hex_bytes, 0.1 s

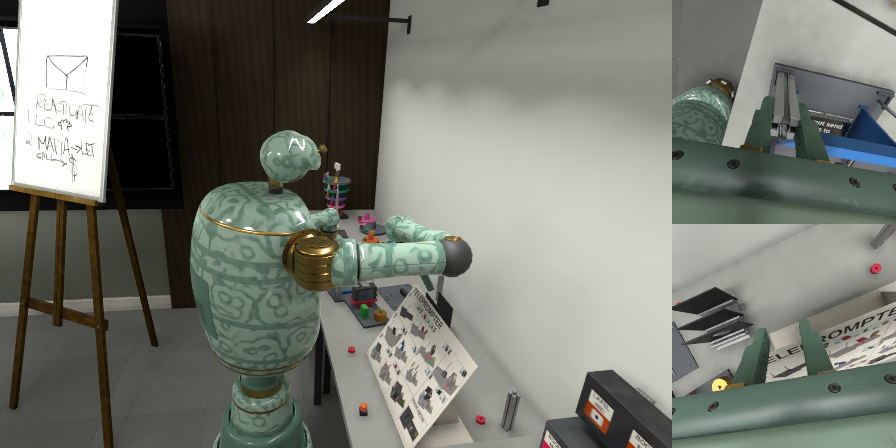R 315 618 1171, 50 87 0, 0 0 -100, 32. L -2 807 1694, -1 100 0, 94 1 34, 22. Base. Camera 919, 1 35 94, 100 -4 0

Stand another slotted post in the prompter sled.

82F84B8207F07E7859B5A7FD7FF812800800800B5B800800800
